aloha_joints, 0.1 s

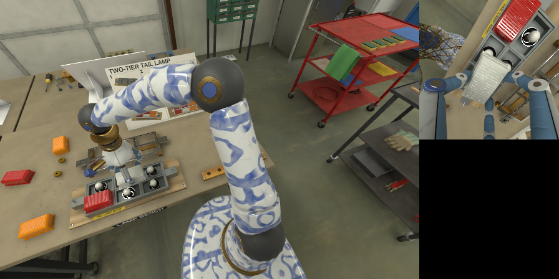R joints -5 35 54 100 -27 61 55, 372 331 980, -6 3 -100, 98 21 -5, 61, tips 0 -42 147, 32 19 146, -32 19 146. Torso joints 531. Base. Camera 12 132 1548, 59 -16 -79, -26 -97 0
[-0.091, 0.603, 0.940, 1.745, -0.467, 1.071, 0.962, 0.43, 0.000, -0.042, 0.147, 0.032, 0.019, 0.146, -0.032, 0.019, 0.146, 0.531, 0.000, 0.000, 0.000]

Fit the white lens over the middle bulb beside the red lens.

[-0.191, 0.633, 0.895, 1.732, -0.471, 1.036, 1.107, 0.33, 0.000, -0.031, 0.145, 0.029, 0.012, 0.145, -0.029, 0.011, 0.144, 0.531, 0.000, 0.000, 0.000]
